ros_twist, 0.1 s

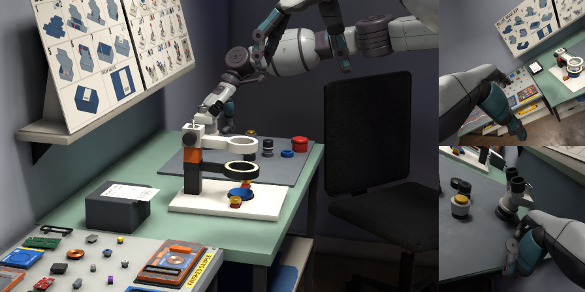R 925 -449 8, 2 4 -100, 56 82 4, 28, tips 24 25 133, 25 92 135, 8 55 93. L 567 445 426, 0 0 -100, -100 0 0, 119, tips 22 14 152, 30 -130 154, 6 -130 154. Base. Camera 436 1715 662, 21 -93 -30, -98 -22 1

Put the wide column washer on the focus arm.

right_twist: {linear: {x: 0.000, y: 0.000, z: 0.000}, angular: {x: 0.00, y: 0.00, z: 0.00}}
right_gripper: {position: 0.026}
right_thumb: {thumb_x: 0.003, thumb_y: 0.016, thumb_z: -0.005}
right_index: {index_x: 0.008, index_y: -0.028, index_z: 0.002}
right_middle: {middle_x: 0.000, middle_y: 0.000, middle_z: 0.000}
left_twist: {linear: {x: 0.000, y: 0.000, z: 0.000}, angular: {x: 0.00, y: 0.00, z: 0.00}}
left_gripper: {position: 0.119}
left_thumb: {thumb_x: 0.000, thumb_y: 0.000, thumb_z: 0.000}
left_index: {index_x: 0.000, index_y: 0.000, index_z: 0.000}
left_middle: {middle_x: 0.000, middle_y: 0.000, middle_z: 0.000}
cmd_vel: {linear: {x: 0.000, y: 0.000}, angular: {z: 0.00}}
